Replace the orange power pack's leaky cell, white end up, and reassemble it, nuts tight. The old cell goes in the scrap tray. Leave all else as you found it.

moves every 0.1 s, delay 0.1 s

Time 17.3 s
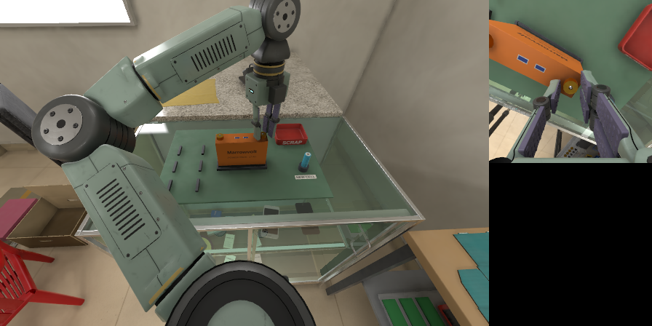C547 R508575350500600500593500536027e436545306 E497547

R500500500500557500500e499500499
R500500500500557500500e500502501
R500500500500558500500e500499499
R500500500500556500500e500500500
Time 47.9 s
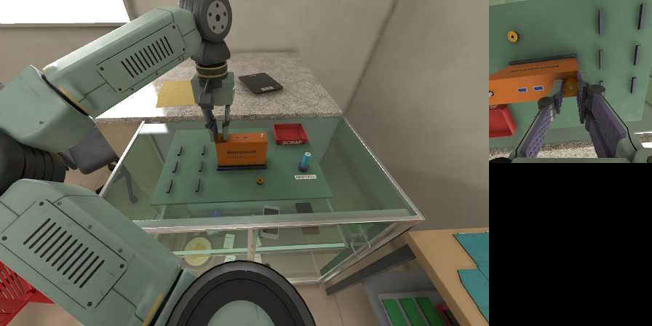C547 R479575348500600500401500486018e423540283 E497547

R500500500500443500497e505483490
R500500500500443501500e502494497
R500500500500443500500e499503502
R500500500500442500500e500500500
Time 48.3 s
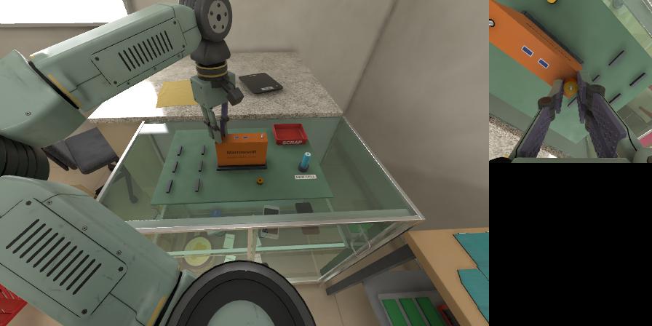C547 R479575348499600500435500424018e424536280 E497547

R500500499500442500500e500499499
R500500499500442500500e499502501
R500500500500443500500e500499499
R500500500500443500500e500500500
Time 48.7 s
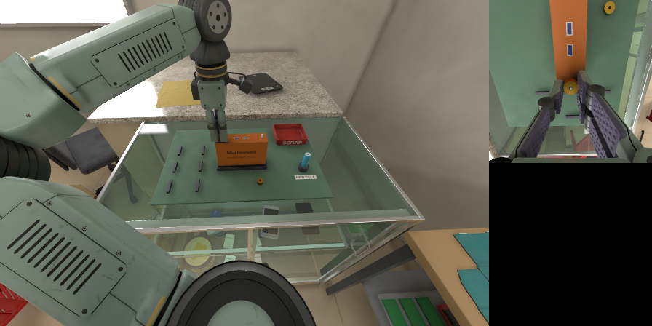C547 R479575348500600500513500401018e424536281 E497547

R500500500500443500500e499503501
R500500500500444500500e500499499
R501500500500443500500e500499499
R501500500500443500500e499502500
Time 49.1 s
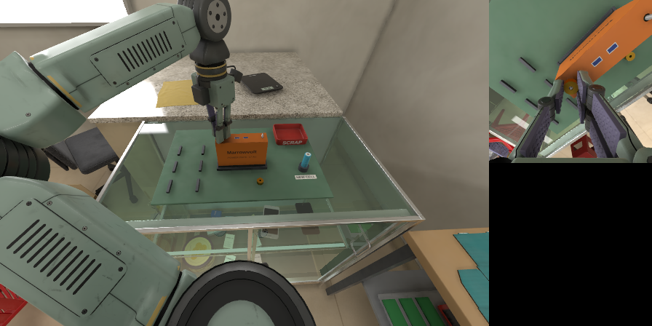C547 R479575348500600500582500443018e424536280 E497547

R501500500500444500500e500499499
R501500500500443500500e500499499
R501500500500443500500e499502500
R501500500500443500500e500499498
